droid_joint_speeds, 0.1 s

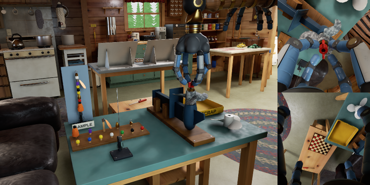R joints 14 89 -79 83 88 -101 -21, 717 53 423, 0 0 -100, 0 100 0, 195, tips 0 -110 179, 109 0 179, 0 109 179, -109 0 179. L joints -42 82 104 135 -74 -86 8, 444 390 234, -1 0 -100, 22 -98 0, 38, tips 0 29 179, 28 0 179, 0 -29 179, -29 0 179. Torso joints 415. Camera -388 605 439, 96 0 -29, -2 -100 -3

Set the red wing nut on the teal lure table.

[0.00, 0.00, 0.00, 0.00, 0.00, 0.00, 0.00, 0.00, 0.000, 0.000, 0.000, 0.000, 0.000, 0.000, 0.000, 0.000, 0.000, 0.000, 0.000, 0.000, -0.01, -0.03, 0.05, -0.01, 0.05, 0.02, 0.01, 0.80, 0.000, 0.000, 0.000, 0.000, 0.000, 0.000, 0.000, 0.000, 0.000, 0.000, 0.000, 0.000, 0.000]
